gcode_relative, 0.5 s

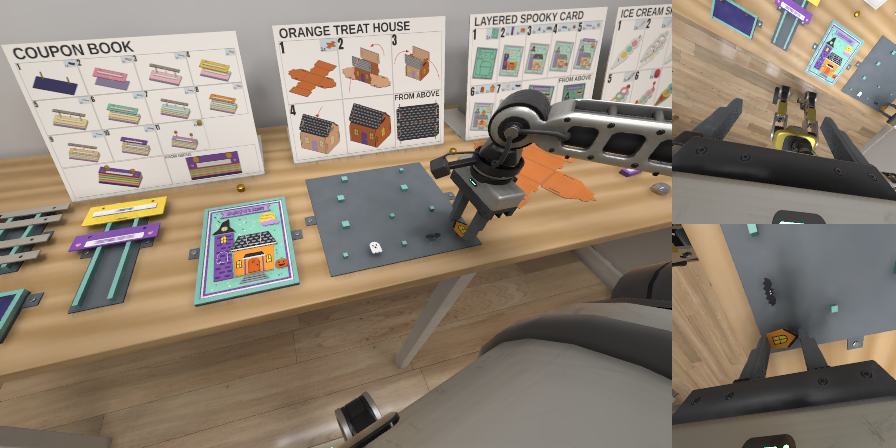R 301 -408 27, 0 0 -100, 97 -23 0, 41. L 362 178 454, 0 0 -100, 0 -100 0, 110. Base. Head -27 48. Camera 110 -36 407, 59 -30 -75, -46 -89 0

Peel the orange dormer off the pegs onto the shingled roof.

T1 G91 G1 X31.1 Y65.5 Z17.8 A0.0 B0.0 C0.0 S30.8
